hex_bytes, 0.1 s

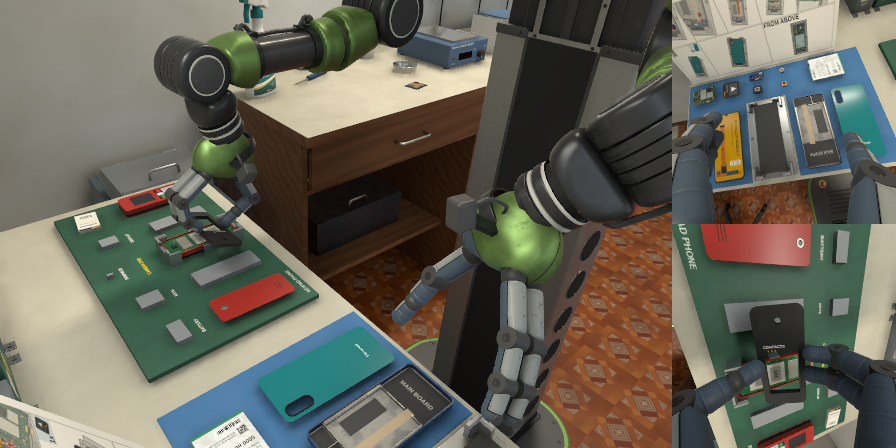R -180 426 630, -24 94 -23, -72 -34 -61, 36, tips 0 -27 129, 12 26 131, -12 26 131. L 108 337 311, -43 82 -37, -40 19 89, 126, tips 0 75 145, 12 -74 147, -12 -74 147. Base. Camera 491, 1 55 84, 100 -3 0

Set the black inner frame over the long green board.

7E980A7EF7F78018F0D5D800800800800800800800800800800800800800800800000800800800800800800800800800800800800
